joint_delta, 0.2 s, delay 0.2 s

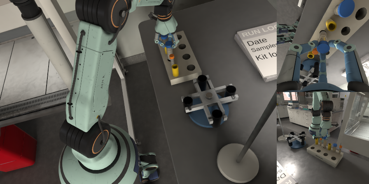R joints -53 30 91 -6 55 51, 320 429 156, 0 0 -100, 100 9 0, 30, tips 0 -22 147, 20 12 147, -20 12 146. Torso joints 292. Base. Camera 242 -296 874, -11 57 -82, 97 -13 -22

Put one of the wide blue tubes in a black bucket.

R501434447507619485485t500510496i488491494m511494495
